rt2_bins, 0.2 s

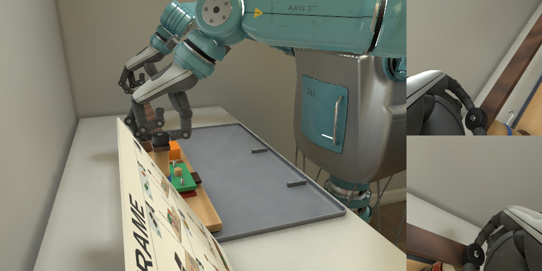R 652 -107 188, 0 0 -100, 93 -38 1, 17, tips 17 24 107, 17 68 108, 7 45 64. L 651 235 190, 0 1 -100, -95 31 0, 17, tips 17 -24 107, 18 -68 108, 6 -45 63. Base. Camera 708 698 384, -26 -89 -37, -96 28 -1

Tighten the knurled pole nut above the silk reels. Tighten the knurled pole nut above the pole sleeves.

0 128 128 128 128 128 206 207 128 128 127 128 128 128 128 127 130 127 128 128 128 128 205 206 128 128 128 128 128 128 128 128 128 128 128 128
